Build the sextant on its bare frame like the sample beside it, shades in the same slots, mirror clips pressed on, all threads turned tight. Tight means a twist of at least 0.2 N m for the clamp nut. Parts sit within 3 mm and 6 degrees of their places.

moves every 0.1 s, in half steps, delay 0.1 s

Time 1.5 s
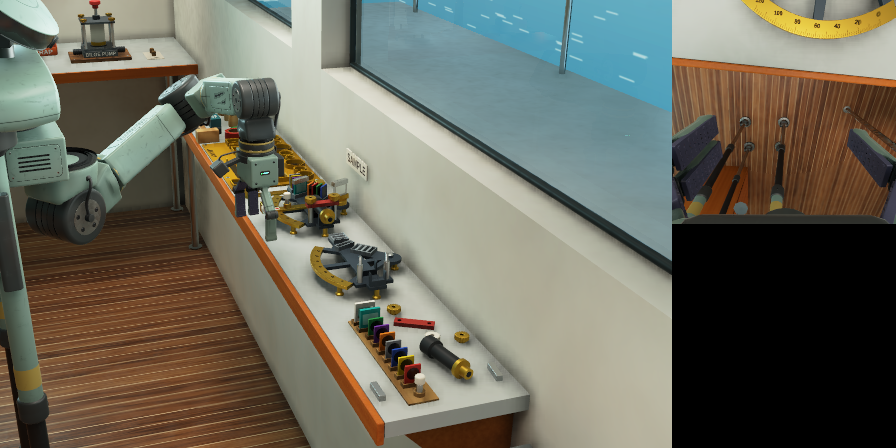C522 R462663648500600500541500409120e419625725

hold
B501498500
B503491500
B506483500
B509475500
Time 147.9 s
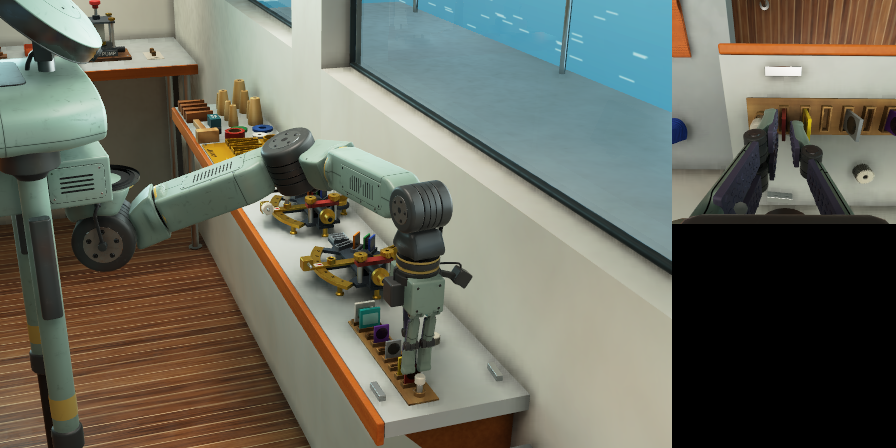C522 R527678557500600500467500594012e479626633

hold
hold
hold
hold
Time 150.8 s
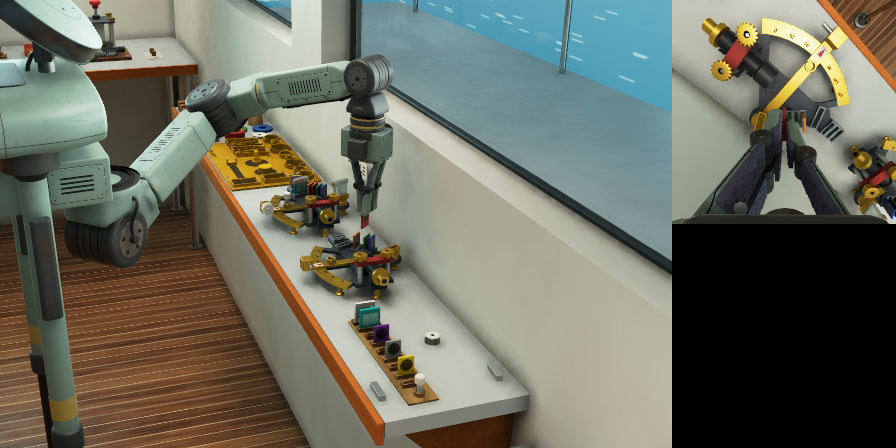C522 R511655662500600500412500548003e436622702

R494502533
R499514512501498498500
R502528504
R500544500
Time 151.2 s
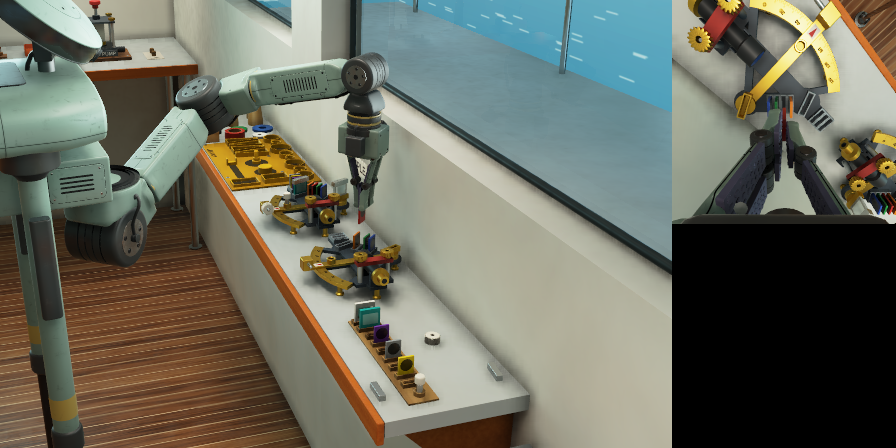C522 R510657669500600500410500544003e431621705

R500554500
R500544500
R500530500
R498514499
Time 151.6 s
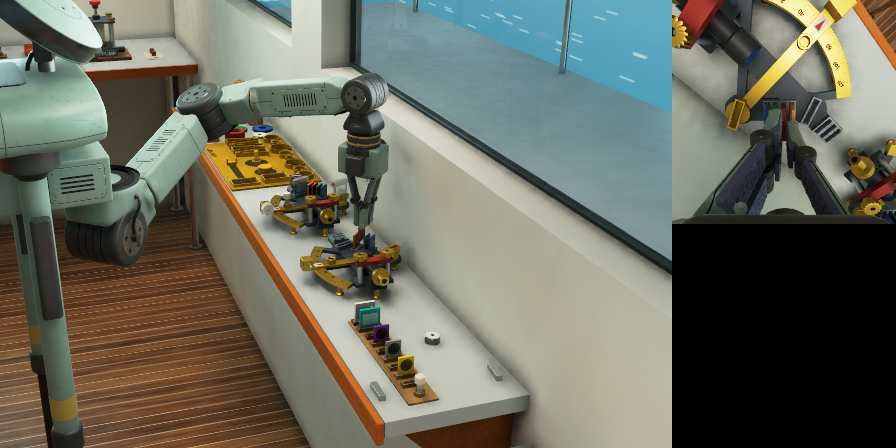C522 R510667669500600500410500544003e431625707

hold
R500500500
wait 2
R501504498499500502500
R501508498
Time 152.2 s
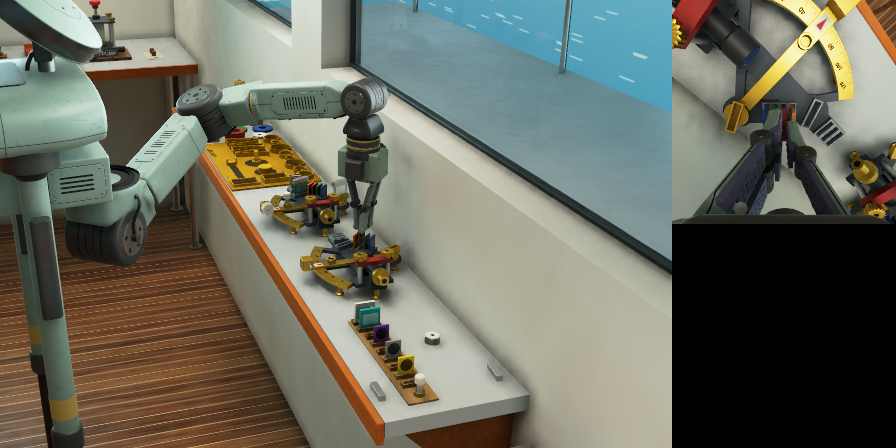C522 R510668669500600500410500544003e431626707

R501510498
R500510500
R500508500
R500508500
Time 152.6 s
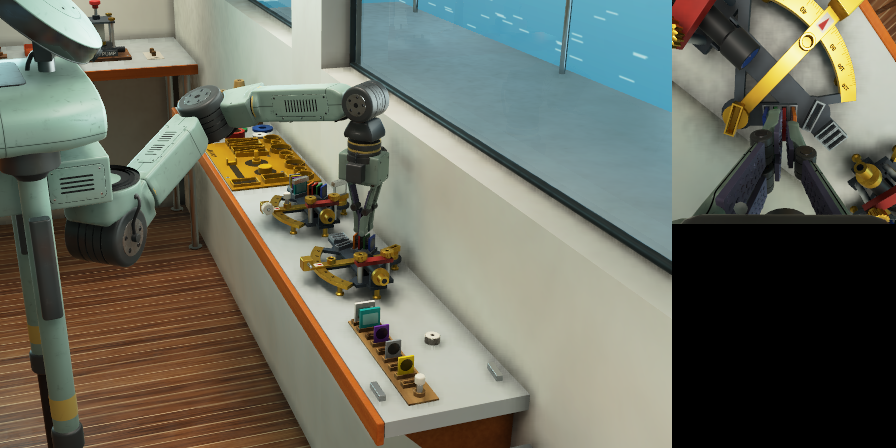C522 R510670668499600500410499544003e431627708

R500506500
hold
hold
R500498500
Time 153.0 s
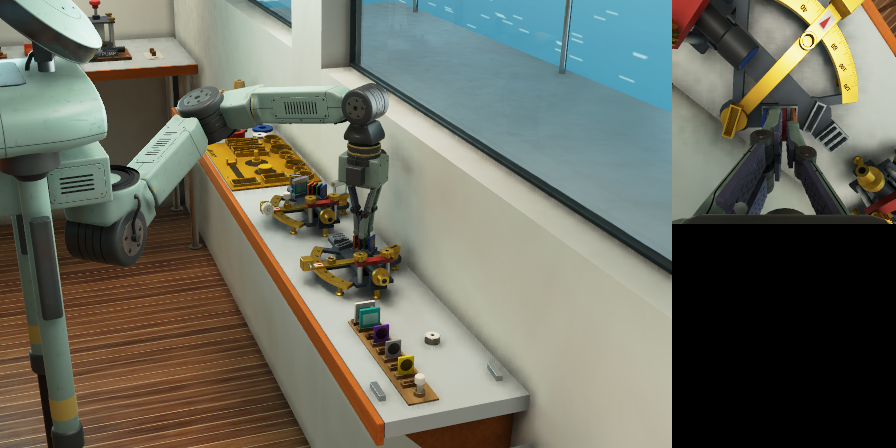C522 R510671669500600500410500544003e431627708

R501496498
hold
R501498498502500501510
R500500500502500501503
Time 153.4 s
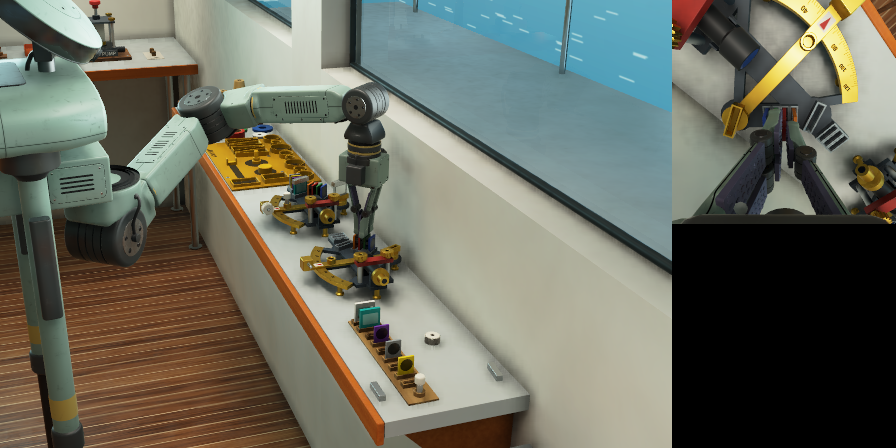C522 R510670668499600500410499544004e431627708

R500498500
R500486500
R498474499
R498466496500506500500
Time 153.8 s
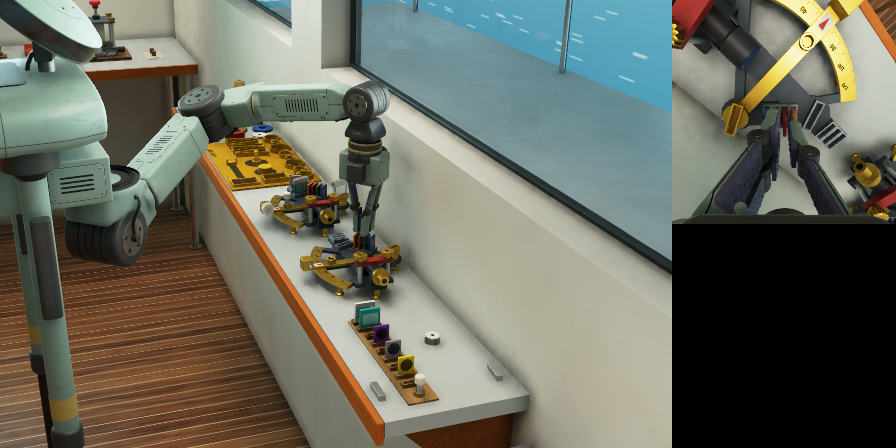C522 R510669668499600501410499544008e431626707

R497466491500514500506
R493478475500534500500
R487492462499556502500
R483500447499578502500
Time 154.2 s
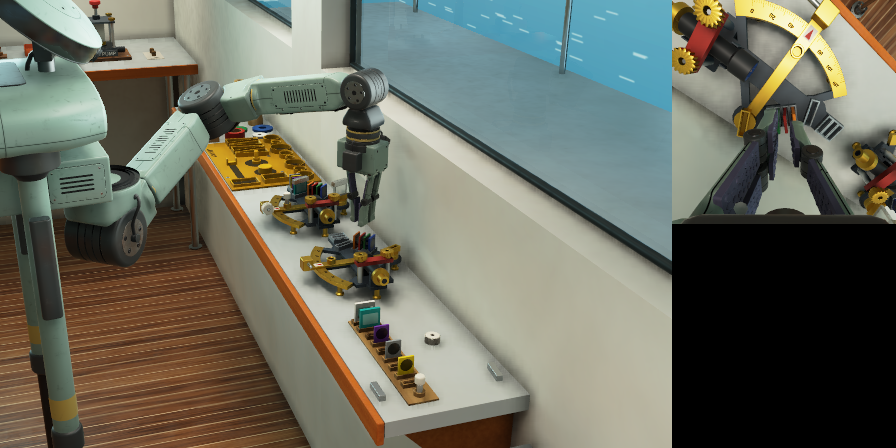C522 R509663665499600501419499559014e432624706

R484500438498590499500e528528498
R485500434500598500500
R487502435499600502500e524500487
R487500435499600502500e524492483
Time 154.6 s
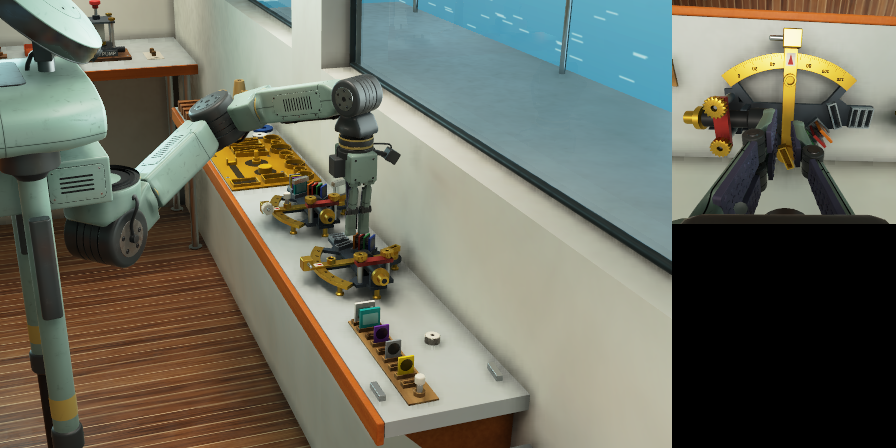C522 R506663652499600501473499596014e437629705

R490500437500600500500
R494500438498600499500e534504480
R497502437499600502500e532496476
R499500438499600502500e537504475
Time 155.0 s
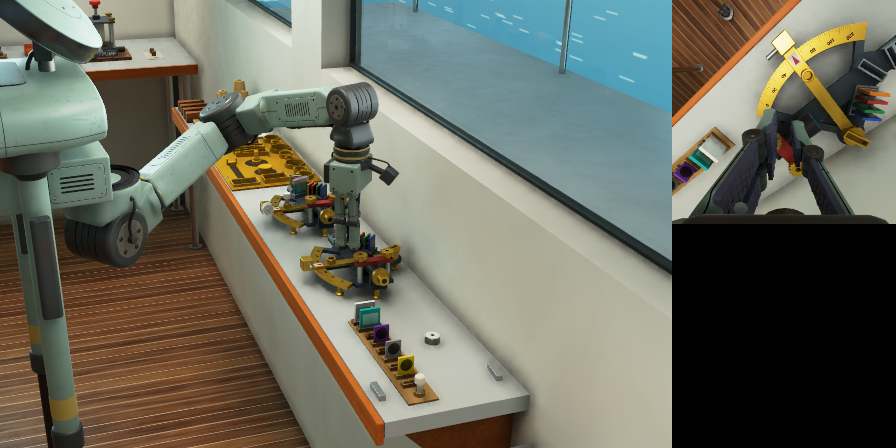C522 R504663638500600501544499590014e443628701

R501500440499600502500e535502473
R504500442497600501500e533496470
R505500443498598499500e539506469
R508504442500598500500e537504467
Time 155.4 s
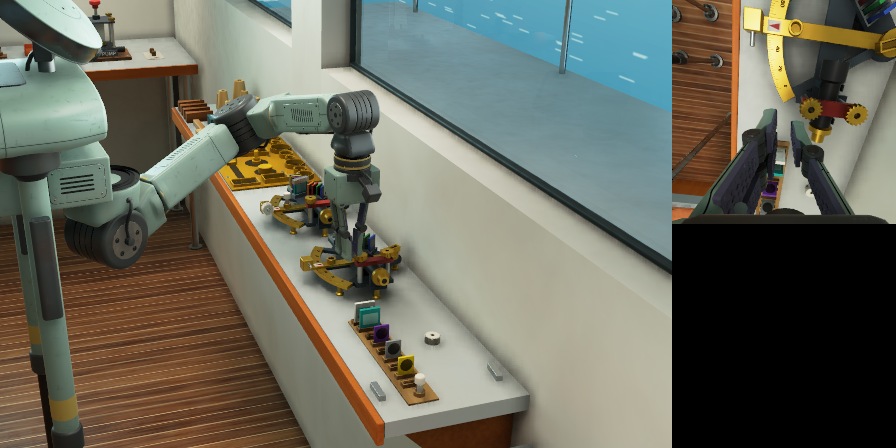C522 R504663626500600501592500538014e451628695

R511512442499602502500e537500465
R513518446499600502500e538514466
R518522446498600499500e536512466
R520526446498602499500e533508462
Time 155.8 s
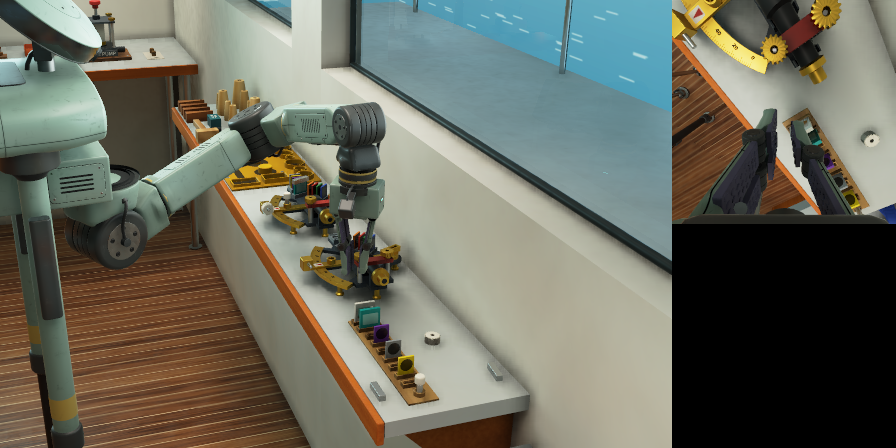C522 R507666614499600500594501465014e459629688

R521524449500596500500e535516463
R520524453500590500500e535522463
R517522461500576500500e520500470
R514516473498554499500e509490480
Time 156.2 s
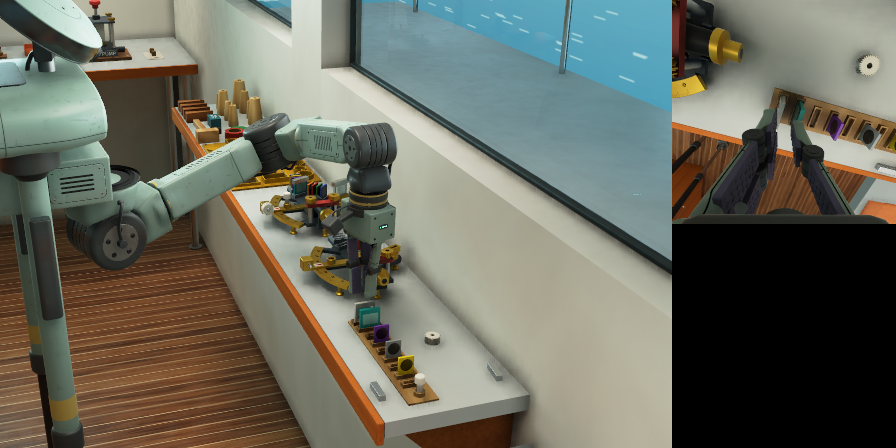C522 R511671603499600501552501415014e467632679

R509508484498532499500
R505504493500516500500
hold
hold
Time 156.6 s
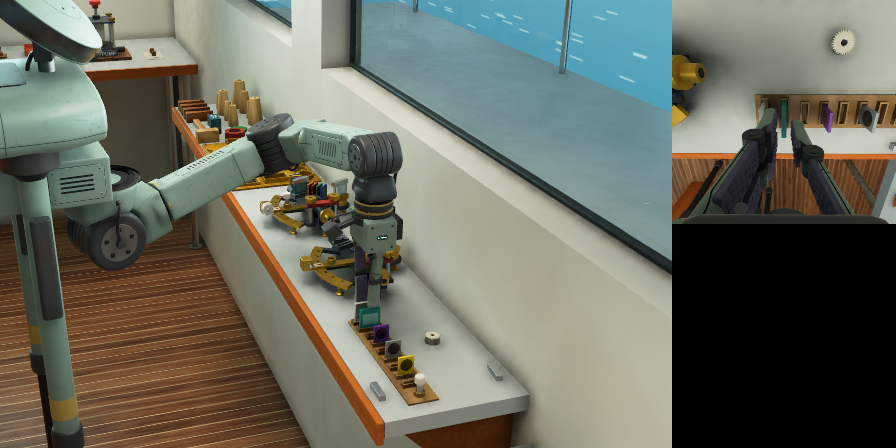C522 R513673600499600501532501405014e468631676

hold
hold
R500510500497498501500
R499522502
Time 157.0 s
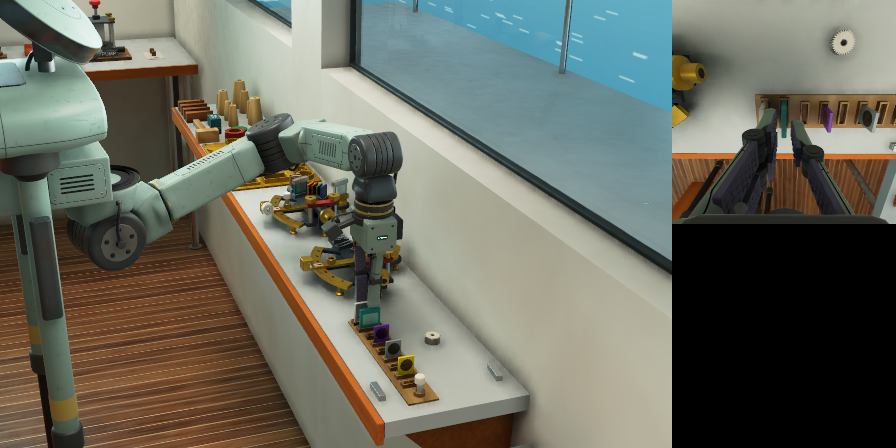C522 R513673600500600501532501405014e469631676

R499528502
R499528502
R500518500
R500508500
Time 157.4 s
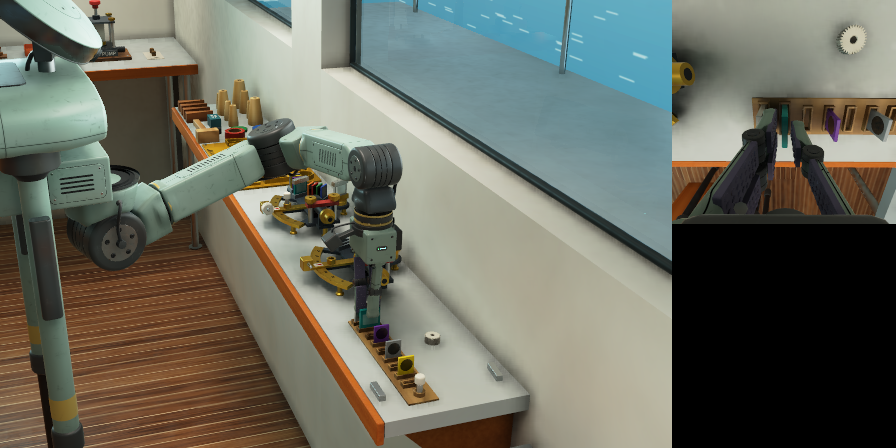C522 R512678601499600500533500406014e469634678

hold
R500500500500500500486
hold
hold
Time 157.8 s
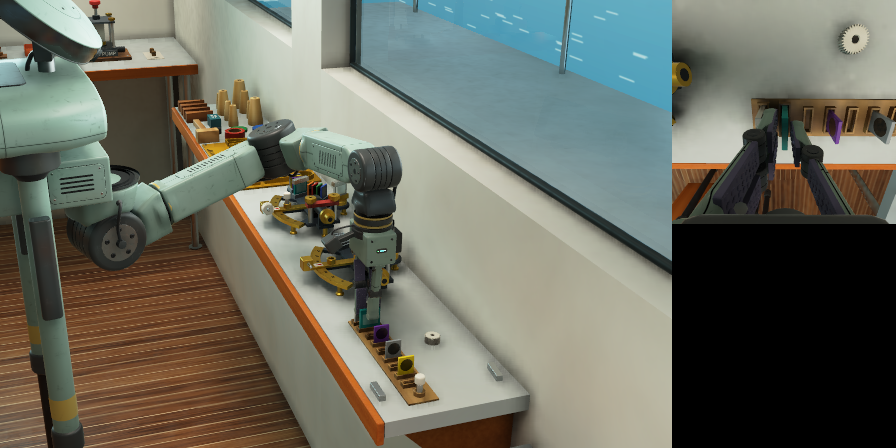C522 R512679601499600500533500406011e469635678

hold
hold
hold
hold
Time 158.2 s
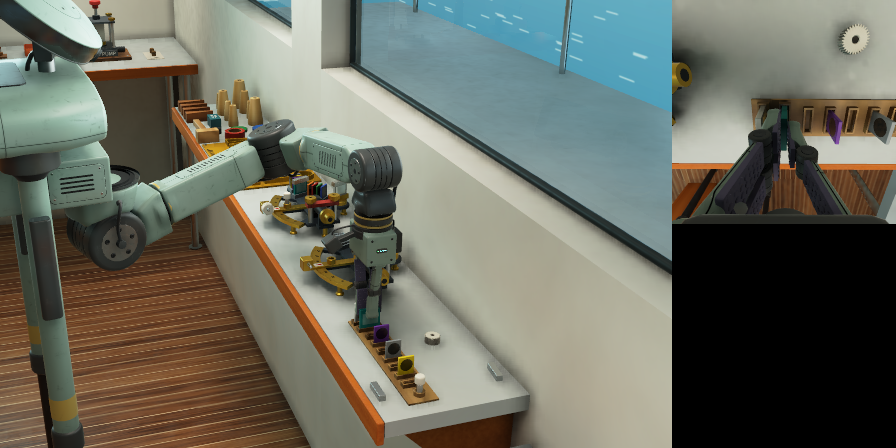C522 R512679601499600500533500406005e469635678

hold
R500488500
R500470500
R500444500
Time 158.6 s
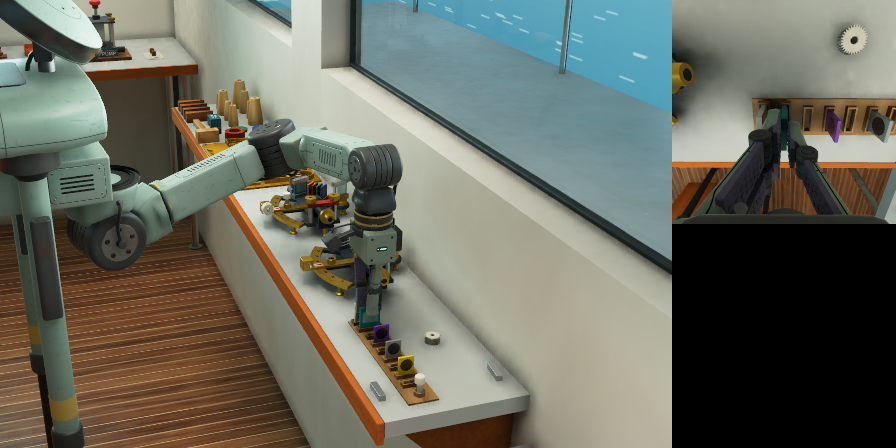C522 R512677601499600500533500406005e469634678

R499422504
R497416522500496500500
R494424544500492500500
R489446575500488500500
